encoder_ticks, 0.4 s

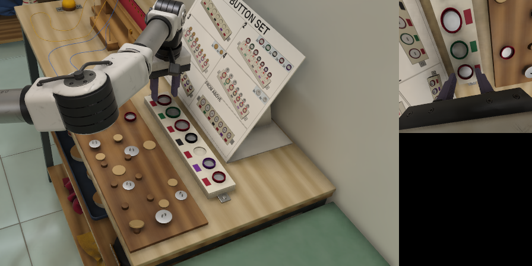R joints 14 104 -93 90 -76 86 -41, 713 288 44, 0 1 -100, -90 -44 -1, 44. Torso joints 551. Camera 716 -663 774, 8 74 -67, 100 -2 10
2212,3234,989,3076,1186,3032,1581,44,551

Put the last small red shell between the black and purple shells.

2302,3263,1030,3217,1210,3030,1632,38,551
